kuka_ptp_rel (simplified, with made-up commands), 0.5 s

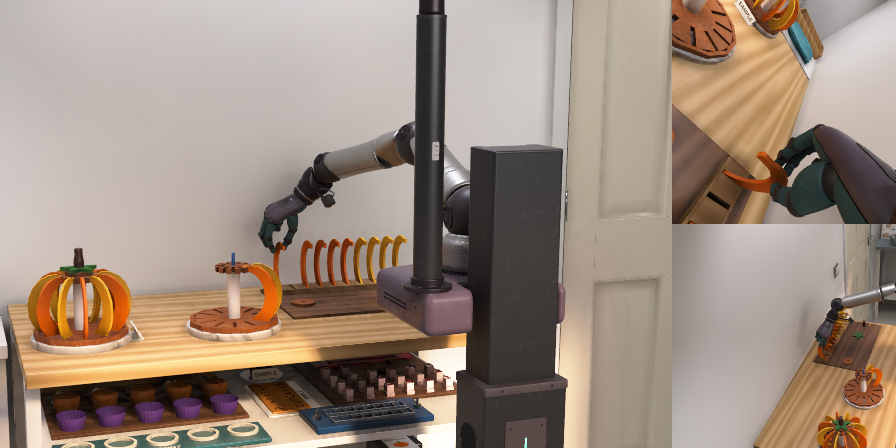R joints 5 72 34 38 6 53 -98, 781 174 129, 34 0 -94, 2 100 0, 14, tips 15 33 124, 24 62 126, 7 61 126, -10 40 66, -21 39 60. Torso joints 771. Base. Camera -1805 968 637, 93 -34 -17, -34 -94 0

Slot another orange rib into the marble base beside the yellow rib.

GRIP(0.0)
SET_thumb({thumb_x 0.0, thumb_y 5.9, thumb_z -0.8})
SET_index({index_x -0.8, index_y -7.5, index_z -0.7})
SET_middle({middle_x -0.9, middle_y -7.4, middle_z -0.7})
